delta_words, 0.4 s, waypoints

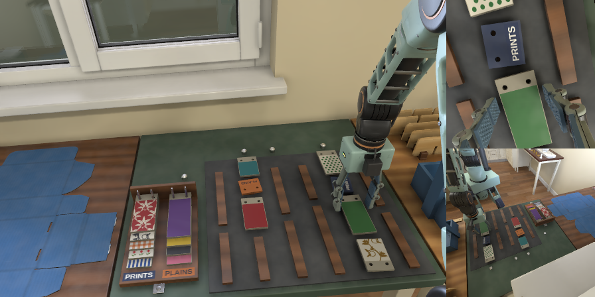R 286 667 614, 0 100 0, 100 0 6, 68. Camera 703, -3 62 78, 100 5 0

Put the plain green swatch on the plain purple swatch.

R left 1 down 3 tipaway 1 close 22
